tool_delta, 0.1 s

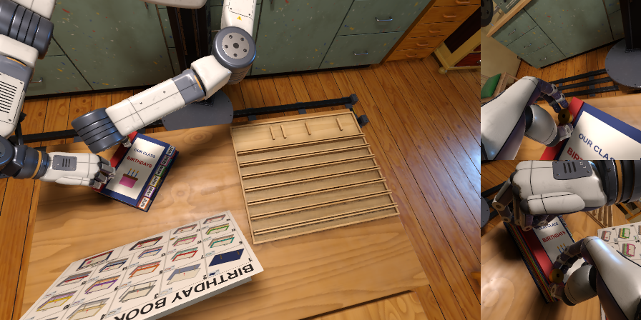R -332 586 197, 0 100 0, 98 0 20, 22, tips 15 26 125, 24 63 126, 6 63 126, -10 41 66, -21 39 59. L -293 588 312, 1 100 -1, 62 -1 -79, 26, tips 15 -25 124, 24 -66 125, 6 -66 125, -10 -42 56, -22 -42 51. Base. Camera 656, 7 92 40, 100 -8 0

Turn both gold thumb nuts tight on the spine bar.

R500499500500500508480t502520495i499494497m499490497r500500497l500500498 L500501500501500450502t500501500i500499500m500499500r500501501l500501501 B500500500
